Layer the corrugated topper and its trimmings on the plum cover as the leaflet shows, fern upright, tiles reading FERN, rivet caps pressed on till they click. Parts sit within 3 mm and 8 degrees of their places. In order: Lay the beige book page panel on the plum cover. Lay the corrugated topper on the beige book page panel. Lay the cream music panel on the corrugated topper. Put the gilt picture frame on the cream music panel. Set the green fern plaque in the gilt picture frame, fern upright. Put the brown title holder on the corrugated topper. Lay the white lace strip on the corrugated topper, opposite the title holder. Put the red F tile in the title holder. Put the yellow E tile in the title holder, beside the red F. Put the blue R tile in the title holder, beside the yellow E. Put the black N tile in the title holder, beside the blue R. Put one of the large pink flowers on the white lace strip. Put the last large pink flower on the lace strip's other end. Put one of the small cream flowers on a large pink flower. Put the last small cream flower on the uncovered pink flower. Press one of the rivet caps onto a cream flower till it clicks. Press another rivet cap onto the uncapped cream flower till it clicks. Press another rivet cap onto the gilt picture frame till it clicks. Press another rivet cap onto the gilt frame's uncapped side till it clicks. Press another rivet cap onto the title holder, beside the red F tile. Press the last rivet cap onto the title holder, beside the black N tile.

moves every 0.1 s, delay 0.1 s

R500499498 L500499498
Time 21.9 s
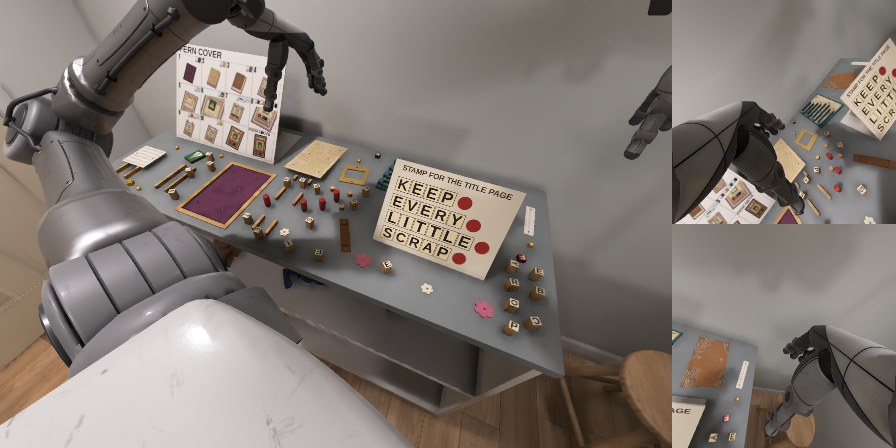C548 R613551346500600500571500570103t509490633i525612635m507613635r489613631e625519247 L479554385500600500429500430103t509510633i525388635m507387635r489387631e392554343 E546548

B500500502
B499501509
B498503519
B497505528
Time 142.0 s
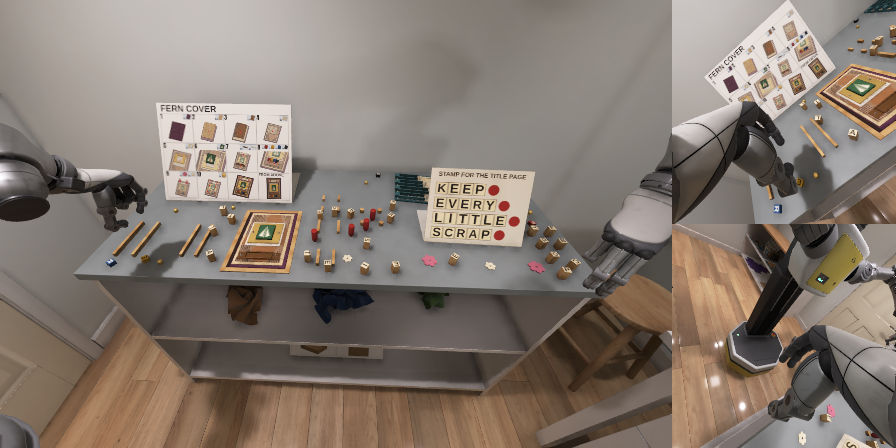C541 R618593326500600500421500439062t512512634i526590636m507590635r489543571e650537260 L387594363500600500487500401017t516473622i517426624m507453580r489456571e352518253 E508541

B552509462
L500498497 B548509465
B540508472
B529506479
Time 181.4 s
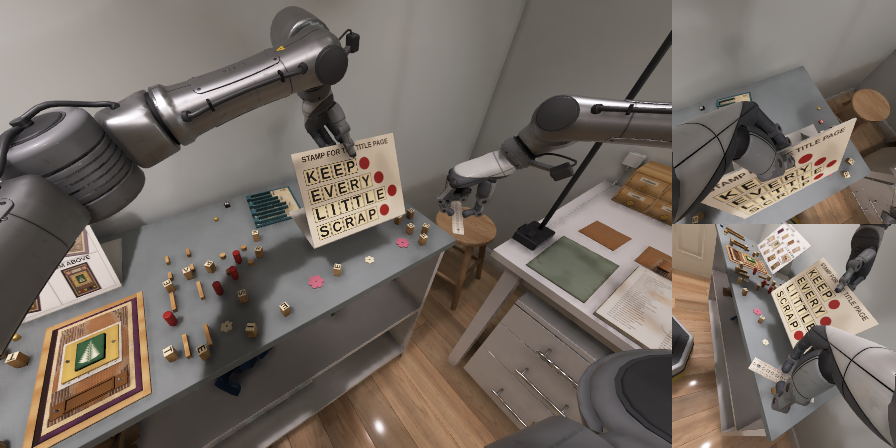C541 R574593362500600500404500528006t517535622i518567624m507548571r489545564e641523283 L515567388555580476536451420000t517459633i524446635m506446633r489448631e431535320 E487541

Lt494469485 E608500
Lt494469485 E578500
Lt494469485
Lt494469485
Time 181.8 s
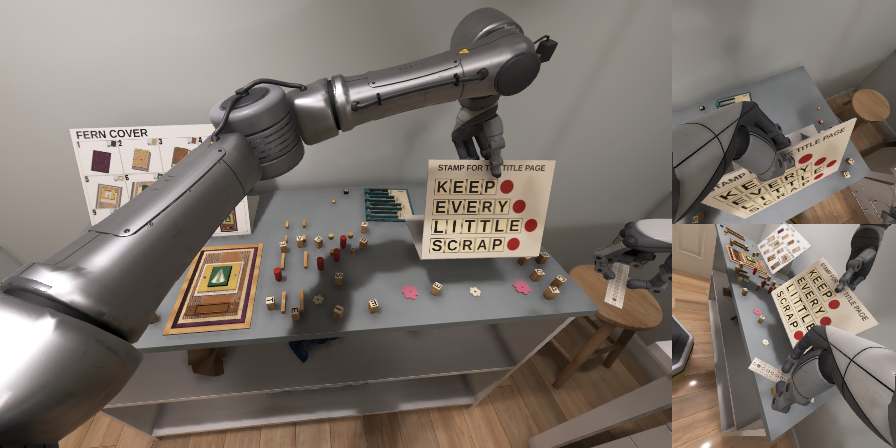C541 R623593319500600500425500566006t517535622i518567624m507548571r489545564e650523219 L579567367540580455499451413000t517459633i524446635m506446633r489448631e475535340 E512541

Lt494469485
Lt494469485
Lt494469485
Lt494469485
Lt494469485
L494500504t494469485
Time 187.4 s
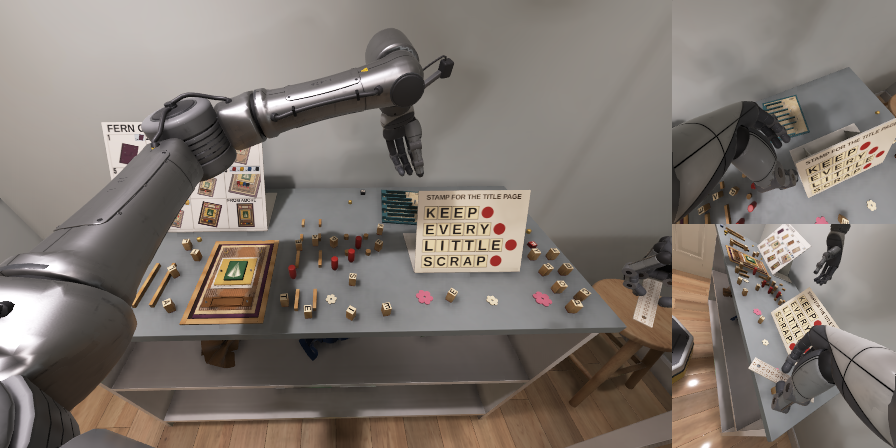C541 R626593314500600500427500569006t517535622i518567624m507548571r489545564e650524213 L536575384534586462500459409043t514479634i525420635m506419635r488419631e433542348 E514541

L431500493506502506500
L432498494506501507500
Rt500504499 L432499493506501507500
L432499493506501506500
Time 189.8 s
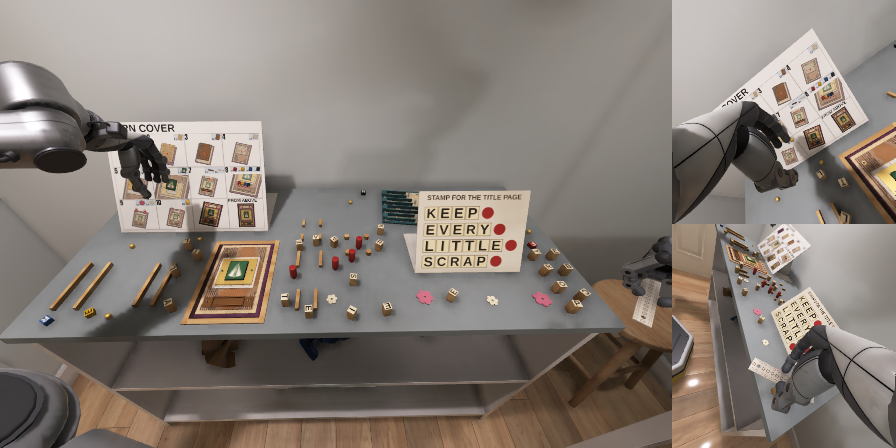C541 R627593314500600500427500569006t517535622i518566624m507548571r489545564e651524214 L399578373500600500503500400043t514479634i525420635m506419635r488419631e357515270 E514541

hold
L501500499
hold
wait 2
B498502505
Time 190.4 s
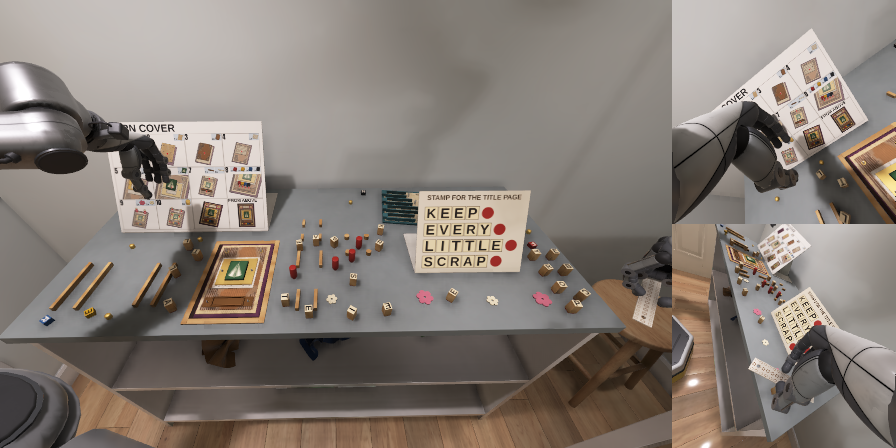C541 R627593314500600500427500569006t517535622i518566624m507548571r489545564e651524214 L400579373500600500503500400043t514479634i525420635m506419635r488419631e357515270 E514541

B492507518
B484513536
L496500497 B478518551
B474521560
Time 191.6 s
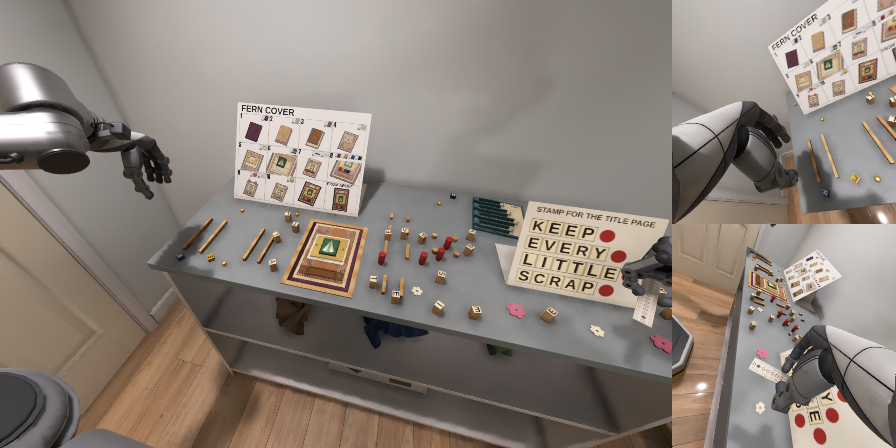C541 R627593314500600500427500569006t517535622i518566624m507548571r489545564e651524214 L400579374500600500503500400043t514479634i525420635m506419635r488419631e357516271 E514541

hold
hold
hold
hold
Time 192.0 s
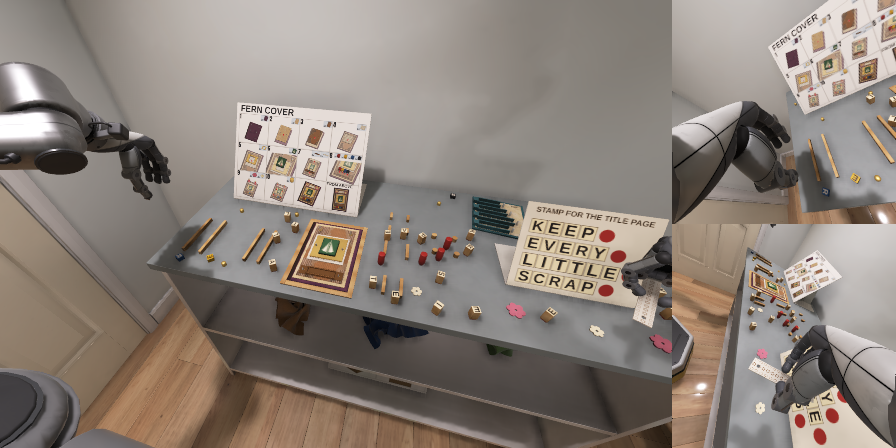C541 R627593314500600500427500569006t517535622i518566624m507548571r489545564e651524214 L400579373500600500503500400043t514479634i525420635m506419635r488419631e357515270 E514541

hold
hold
R489501505
R477504513
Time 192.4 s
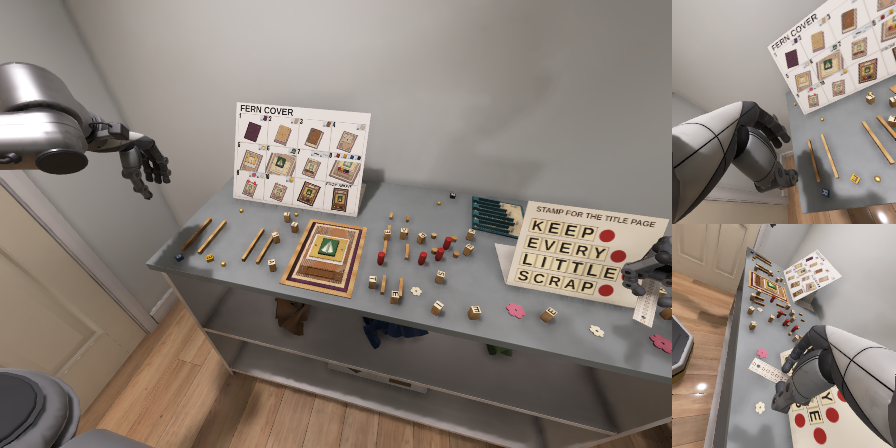C541 R627593314500600500427500569006t517535622i518566624m507548571r489545564e651524214 L400579373500600500503500400043t514479634i525420635m506419635r488419631e357515270 E514541

R463507522500502500500
R454508528500504500500
R447509531500508501500
R444510532500511501500
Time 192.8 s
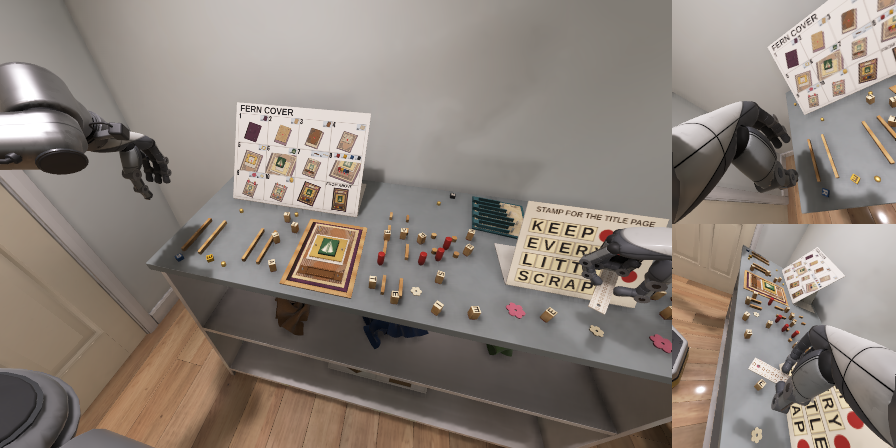C541 R613596322500600499429501571006t517535622i518566624m507548571r489545564e653529223 L400579373500600500503500400043t514479634i525420635m506419635r488419631e357515270 E514541

R444510531500514501500
R443510532500515501500e496528553
R444510532500516502500e492530555
R444510533500517502500e486534560
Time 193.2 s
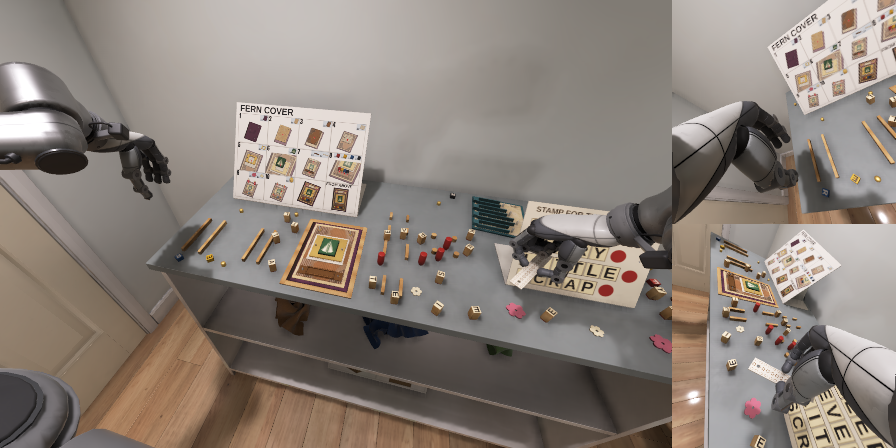C541 R590600336498600497443502582006t517535622i518566624m507548571r489545564e653540243 L400579373500600500503500400043t514479634i525420635m506419635r488419631e357515270 E514541

R444511533500518502500e479537563
R444511533500518502500e473537562
R444511533501519502500e466534562
R444509532501519502500
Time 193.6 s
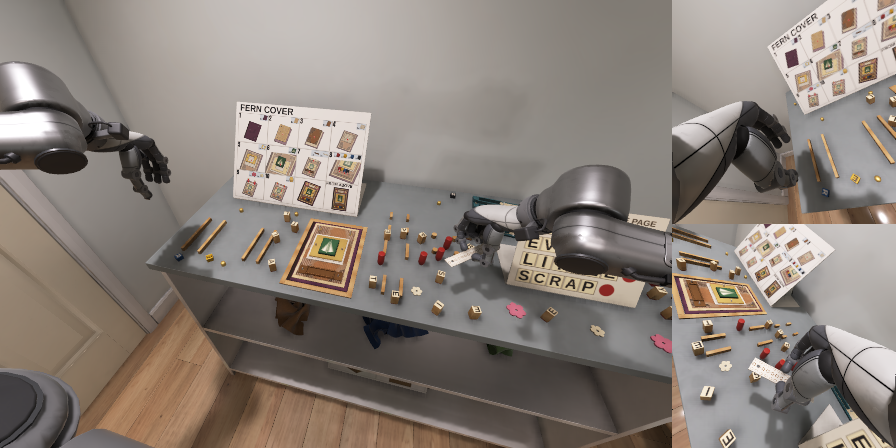C541 R564605351494600495469502595006t517535622i518566624m507548571r489545564e641557274 L400579373500600500503500400043t514479634i525420635m506419635r488419631e357515270 E514541

R445511531500519502500
R445510532501518502500
R445511532501517502500
R445511532501517502500
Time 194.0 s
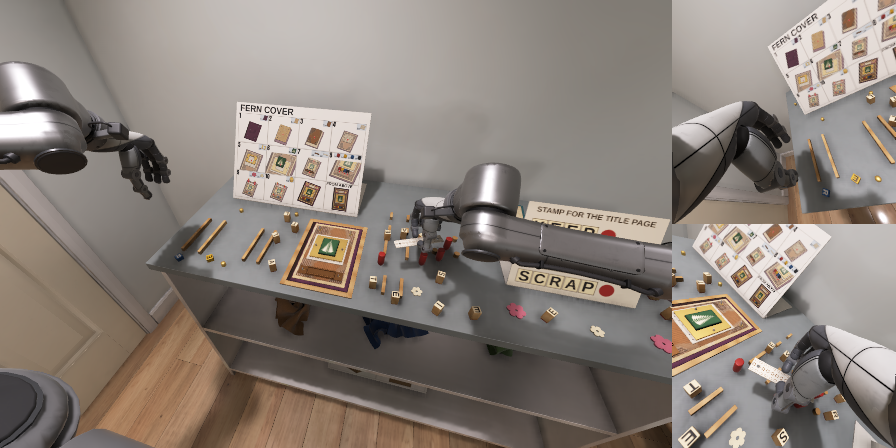C541 R543609363490599497492502600006t517535622i518566624m507548571r489545564e627565292 L400579373500600500503500400043t514479634i525420635m506419635r488419631e357515270 E514541

R445510532501516501500e437514541
R445510532501515501500e435509536
R445510532501513501500e434506531
R447511531501511501500e434506525
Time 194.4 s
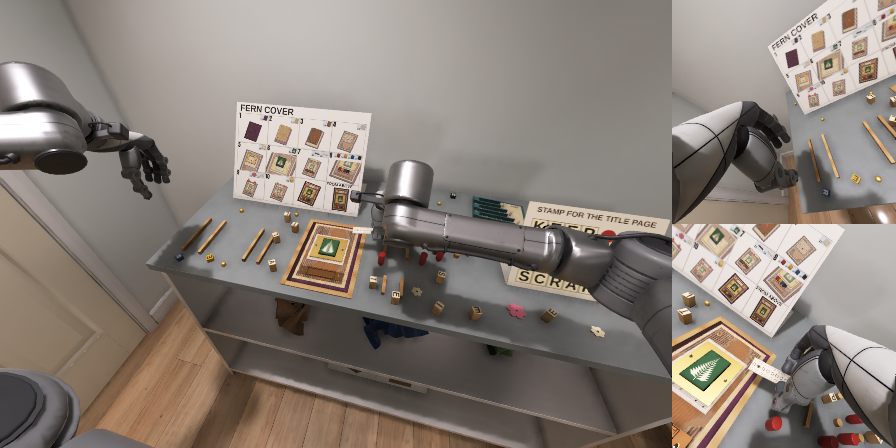C541 R520614377487599499514503599006t517535622i518566624m507548571r489545564e601572308 L400579373500600500503500400043t514479634i525420635m506419635r488419631e357515269 E514541

R455512526502507500500e443505517
R464512521502503500500
R479512512
R491511506
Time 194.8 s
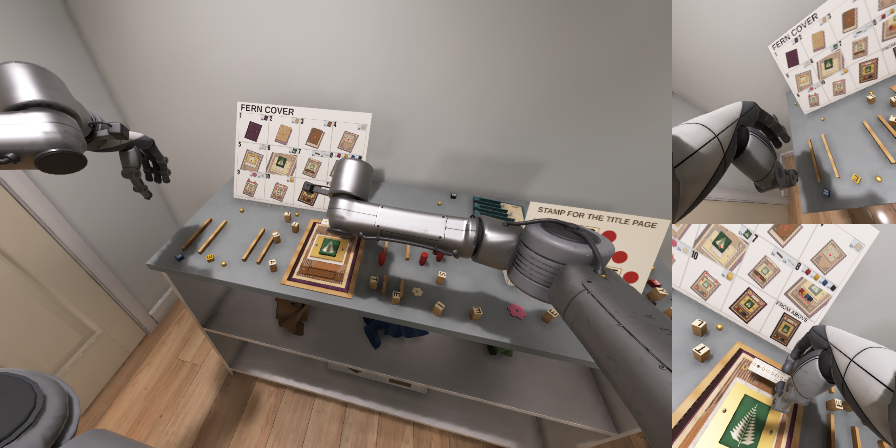C541 R501619388487599500525503597006t517535622i518566624m507548571r489545564e578573316 L400579373500600500503500400043t514479634i525420635m506419635r488419631e358515269 E514541

R498508502
R500504500
hold
hold
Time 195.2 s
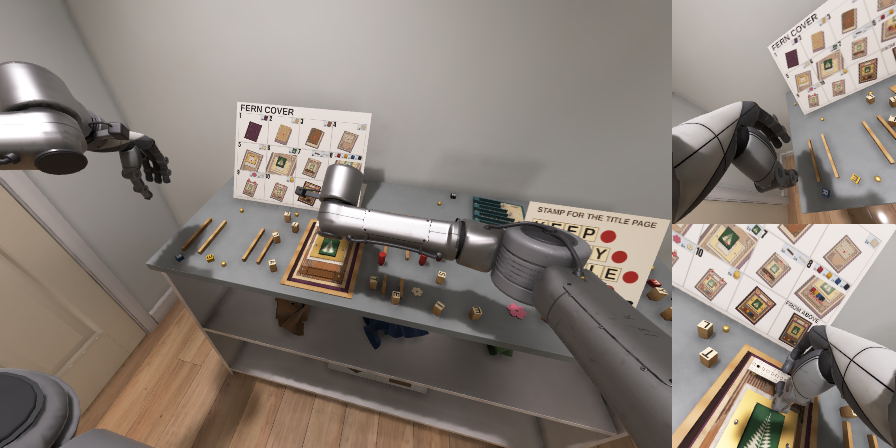C541 R498623390487599501525503597006t517535622i518566624m507548571r489545564e574575316 L400579373500600500503500400043t514479634i525420635m506419635r488419631e357515269 E514541

hold
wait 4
R502499499
hold
R502499498
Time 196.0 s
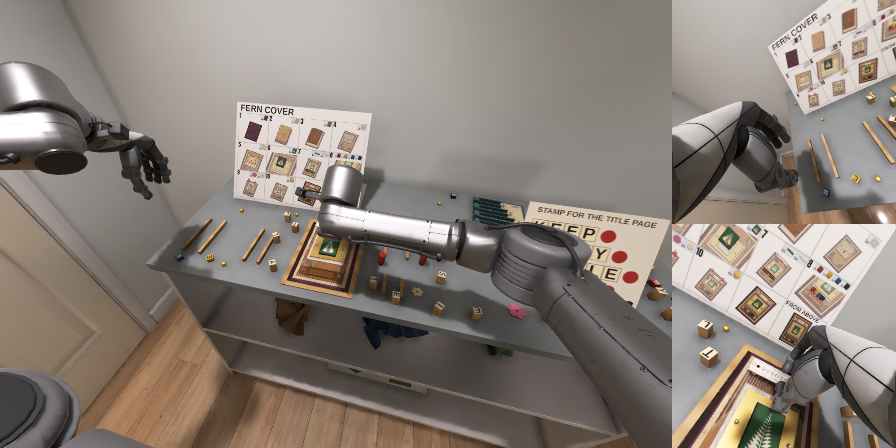C541 R498623390487599501525502597006t517535622i518566624m507548571r489545564e574575316 L400579373500600500503500400043t514479634i525420635m506419635r488419631e357515269 E514541

hold
hold
R500501499500500501500
R500503499500500502500
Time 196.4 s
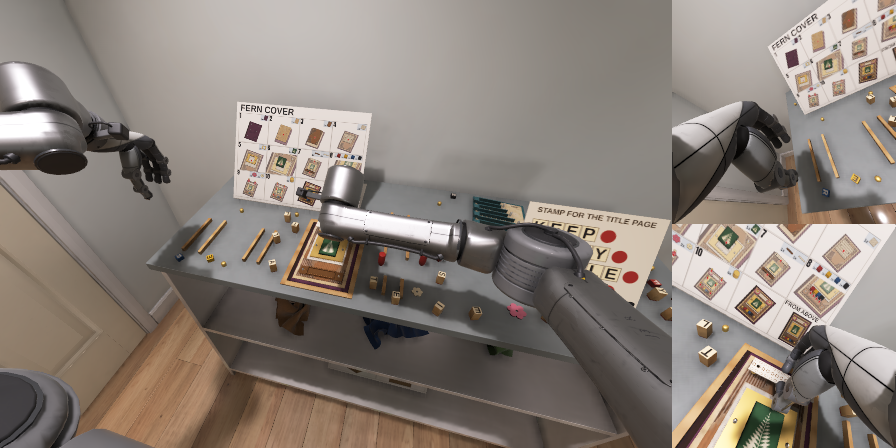C541 R498623390486599501525502597006t517535622i518566624m507548571r489545564e575575316 L400579373500600500503500400043t514479634i525420635m506419635r488419631e357515269 E514541

R500504499
R501503498
R501502498
R501501499
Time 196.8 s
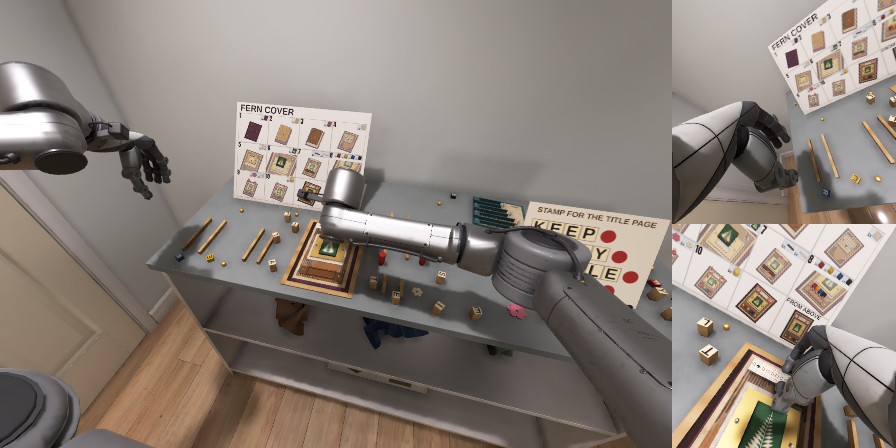C541 R498625390485599501525503597006t517535622i518566624m507548571r489545564e575577315 L400579373500600500503500400043t514479634i525420635m506419635r488419631e357515269 E514541

R501502499
R501503499
R501504499
R500504499
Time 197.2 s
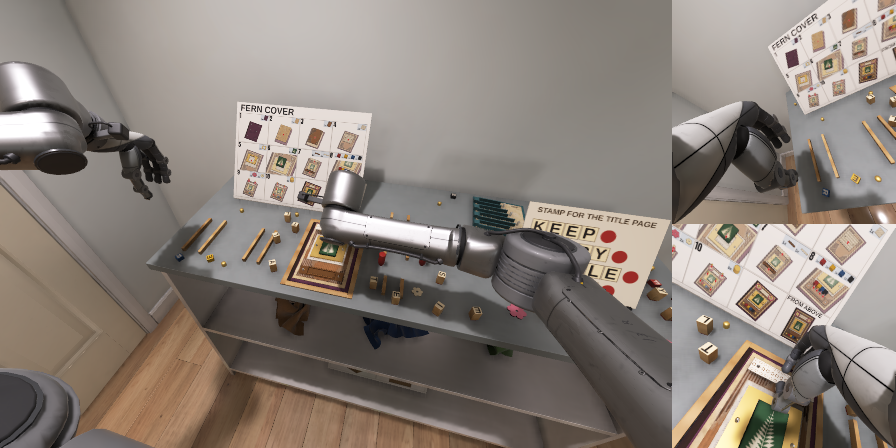C541 R498626390485599501525503597006t517535622i518566624m507548571r489545564e575578315 L400579373500600500503500400043t514479634i525420635m506419635r488419631e357515269 E514541

hold
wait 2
Rt500502499i500498499
Rt500501500i500499500
Rt500499500i500501500
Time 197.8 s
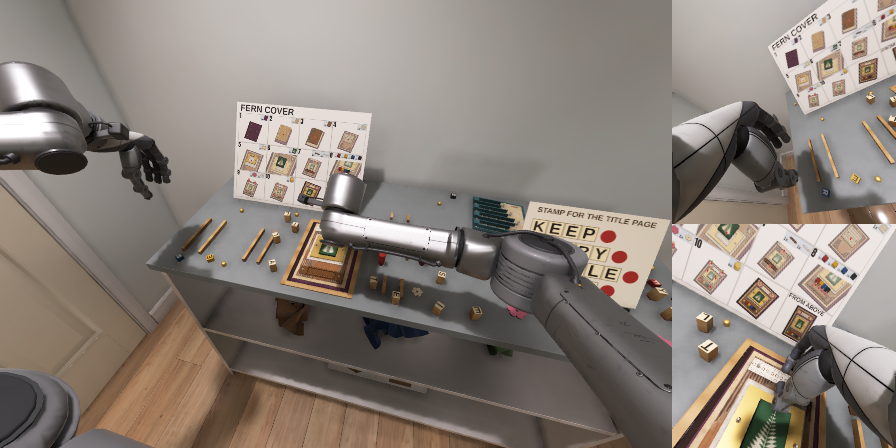C541 R498628390485599501525503597006t517535622i518566624m507548571r489545564e575578315 L400579373500600500503500400043t514479634i525420635m506419635r488419631e357515269 E514541

hold
Rt500498500i500502500
Rt499496500i499504500m500499504r500499503
Rt499495500i499505500m500499506r500499505
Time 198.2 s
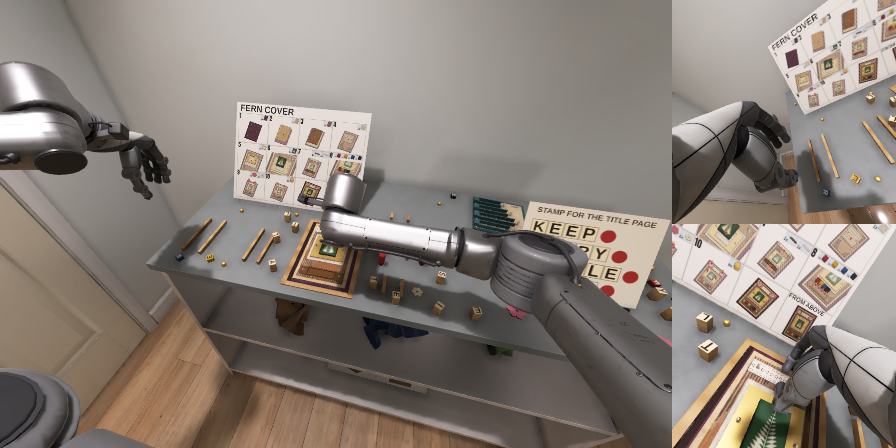C541 R498628390485599501525503597008t517534622i518567624m507548571r489545564e575578315 L400579373500600500503500400043t514479634i525420635m506419635r488419631e357515269 E514541

Rm500500506r500499505
Rm500500504r500499504
Rm500500503
R501497498
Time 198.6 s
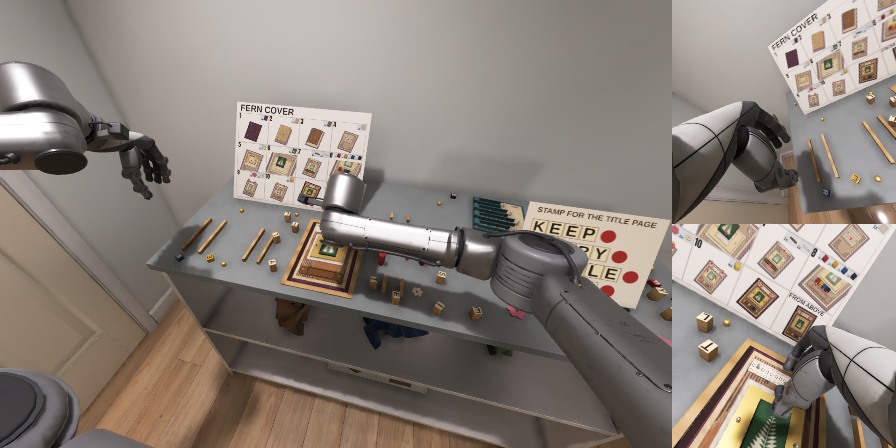C541 R498628390485599501525503597014t516529622i518572624m507547578r489544570e575578315 L400579373500600500503500400043t514479634i525420635m506419635r488419631e357515269 E514541

R501495498r500500501
R501492499
R501489499
R501484499
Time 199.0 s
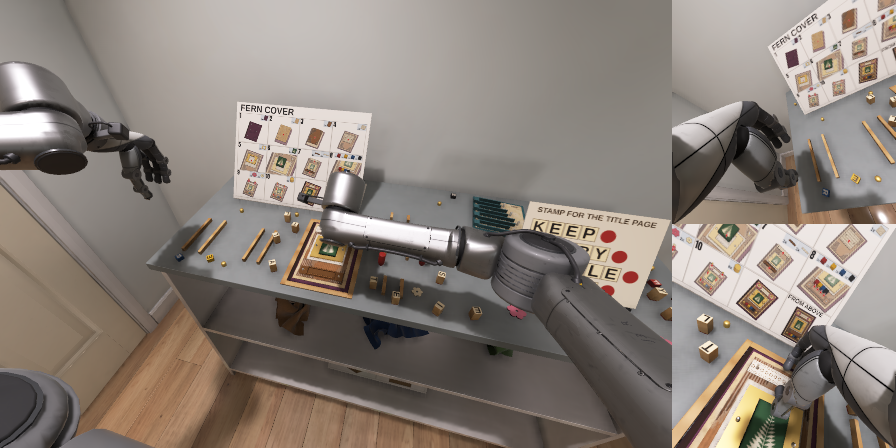C541 R498626390485599501525503597015t516529622i517573624m507547580r489543571e575578315 L400579373500600500503500400043t514479634i525420635m506419635r488419631e357515269 E514541

R501481499e500487504
R501477499
R501474499
R500477499
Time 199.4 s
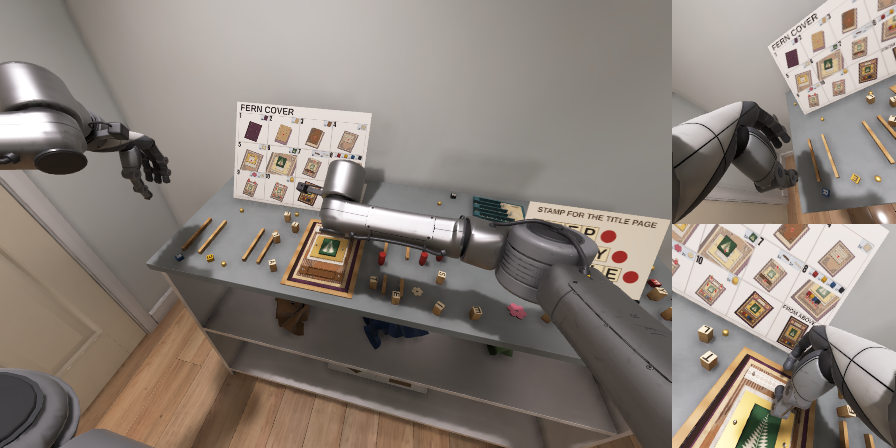C541 R498619390485599501525503597015t516529622i517573624m507547580r489544571e576573316 L400579373500600500503500400043t514479634i525420635m506419635r488419631e357515269 E514541

R500488499
hold
hold
E498500
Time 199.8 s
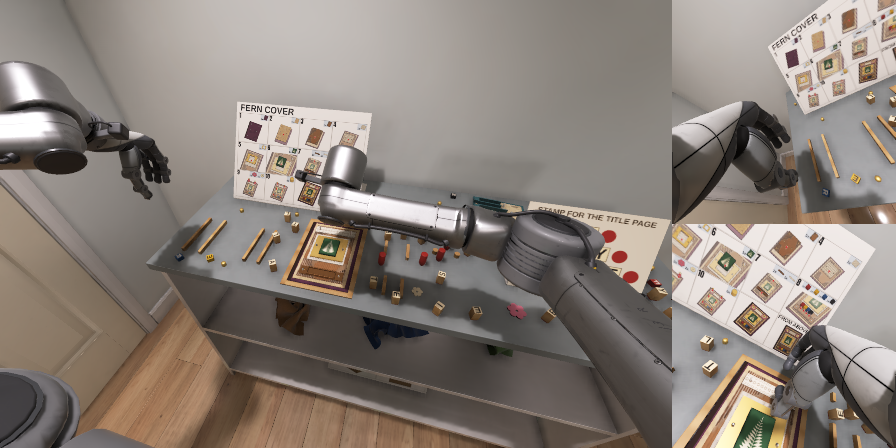C541 R498613390485599501525503597015t516529622i517573624m507547580r489544571e576570317 L400579373500600500503500400043t514479634i525420635m506419635r488419631e357515269 E514541

R501499498 E481500
E453500
E424500
E409500
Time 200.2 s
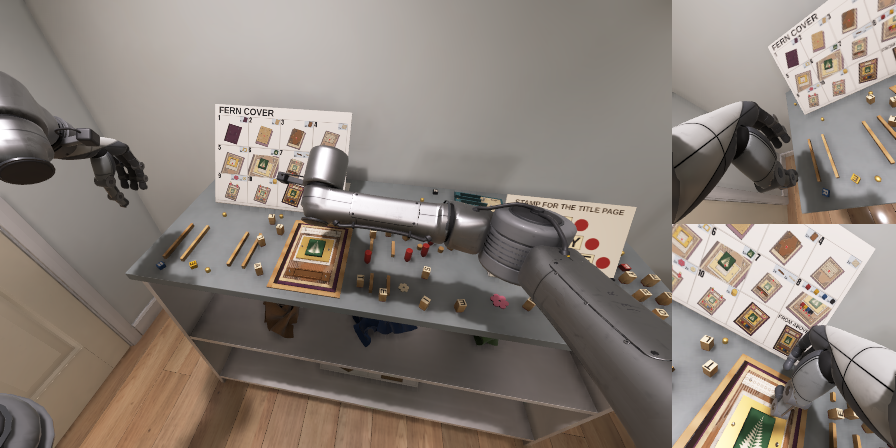C541 R481613389485599499515503599015t516529622i517573624m507547580r489544571e566570324 L386579362500600500513500401043t514479634i525420635m506419635r488419631e354515255 E508541

E417500
E444500
hold
hold
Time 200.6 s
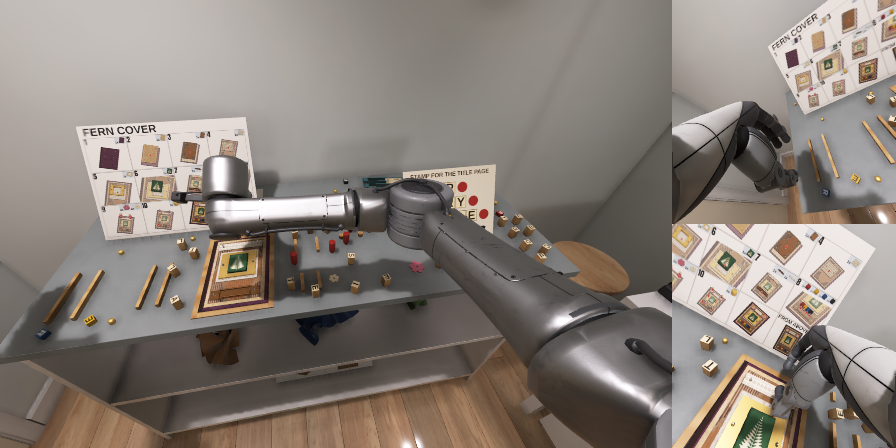C541 R432613375486599495483503598015t516529622i517573624m507547580r489544571e533570341 L350579319500600500544500410043t514479634i525420635m506419635r488419631e354515207 E490541

hold
hold
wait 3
Rt499497503i499505504
Rt497487510i498517511
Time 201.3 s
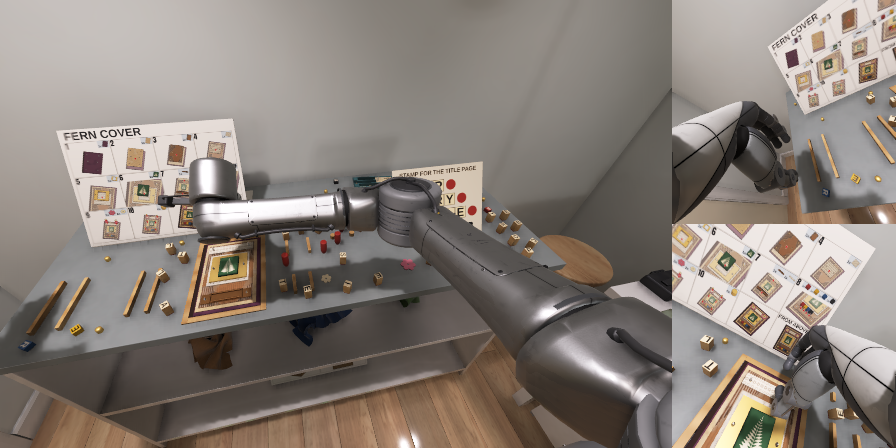C541 R429613373486599494480503598015t516529623i517573624m507547580r489544571e531570341 L348579316500600500546500411043t514479634i525420635m506419635r488419631e354515204 E488541

Rt495473512i498530511
Rt494469507i500531505
Rt496475500
Ri501508499
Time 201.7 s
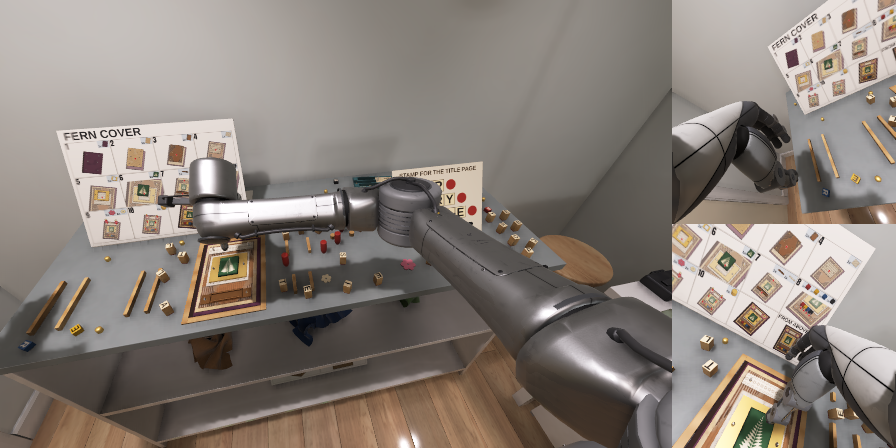C541 R429613373486599494480503598062t510498635i516608635m507547580r489544571e531570341 L348579316500600500546500411043t514479634i525420635m506419635r488419631e354515204 E488541

hold
Ri500501500
R501497499t500503501i500498501
R501486499t501507501i500495501
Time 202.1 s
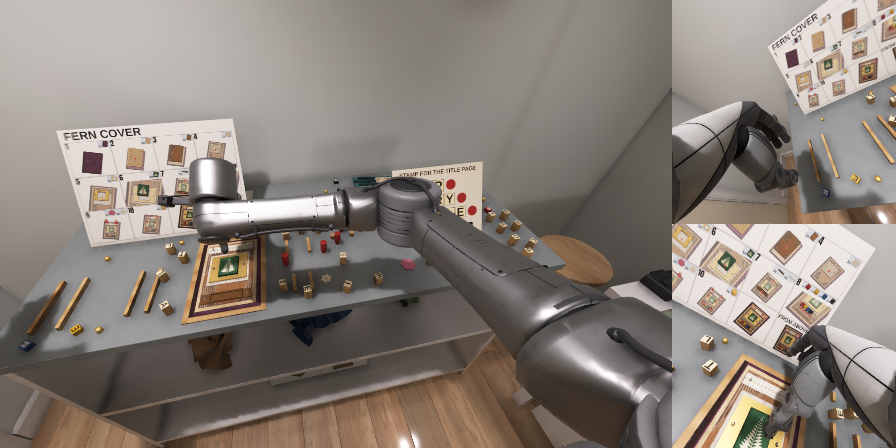C541 R429613373486599494480503598073t509490633i516611635m507547580r489544571e531570341 L348579316500600500546500411043t514479634i525420635m506419635r488419631e354515204 E488541

R501471499t502510501i500491501
R501454499t502510500i500492500e497474504
R502442500t502509499i500497498e496464505
R504435500500499499500t501509500i500498498e496460504
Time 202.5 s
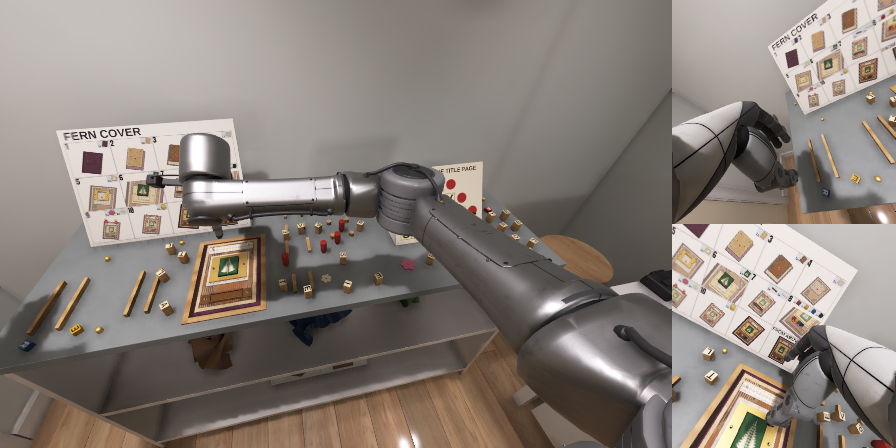C541 R429600373486599495480503598054t511502634i516599637m507547580r489544571e530565342 L348579316500600500546500411043t514479634i525420635m506419635r488419631e354515204 E488541

R509436501500499498500t502509500i500496499e497461503
R525446505500499498500t502510500i500493500e513470505
R543461509501499498500t502510500i500490500e532479508
R558479512501498497500t502510500i500490500
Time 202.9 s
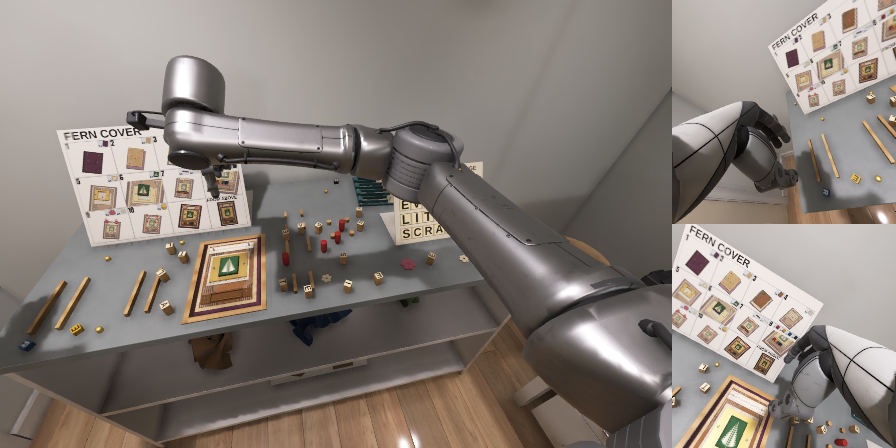C541 R436576375488599495479502598039t513514634i516593636m507547580r489544571e533549345 L348579316500600500546500411043t514479634i525420635m506419635r488419631e355515204 E488541

R566491514500498497500t501509500i500489500
R568500515500499496500t501507500i500489500
R568500515500499496500t501506500i500489500
R568501514500498496500t501507500i500495500e557502496
